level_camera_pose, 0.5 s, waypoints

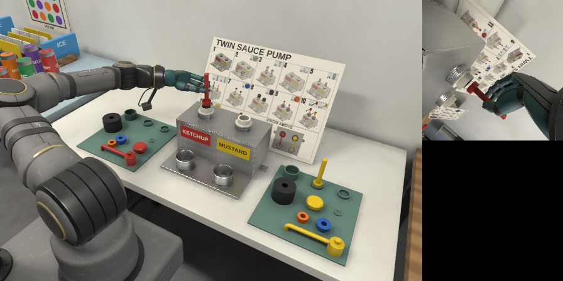R -8 416 790, 89 12 -44, 44 4 90, 7, tips 14 29 104, 20 49 105, 5 48 105. Base. Camera 616, 1 60 80, 100 -2 0
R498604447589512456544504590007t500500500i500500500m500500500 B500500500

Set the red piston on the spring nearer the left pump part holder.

R498607447589513456544506590000t500515494i499494498m499491496
